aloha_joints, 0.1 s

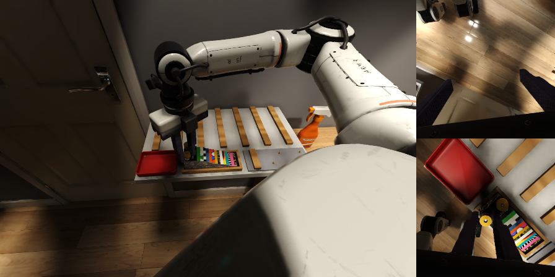R joints 100 50 -96 116 -84 88 65, 403 -201 79, 0 0 -100, 1 -100 0, 28. L joints 136 49 -112 104 121 -98 51, 405 245 254, 0 0 -100, 0 100 0, 128. Torso joints 357. Base. Head -40 46. Camera 131 -52 457, 53 -45 -72, -65 -76 0
[2.375, 0.861, -1.948, 1.810, 2.119, -1.705, 0.888, 1.00, 1.738, 0.871, -1.680, 2.028, -1.467, 1.543, 1.141, 0.22, 0.357, 0.000, 0.000, 0.000, -0.706, 0.801]

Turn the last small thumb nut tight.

[2.376, 0.860, -1.947, 1.809, 2.120, -1.706, 0.888, 1.00, 1.724, 0.873, -1.662, 2.029, -1.473, 1.553, 0.688, 0.22, 0.357, 0.000, 0.000, 0.000, -0.705, 0.801]
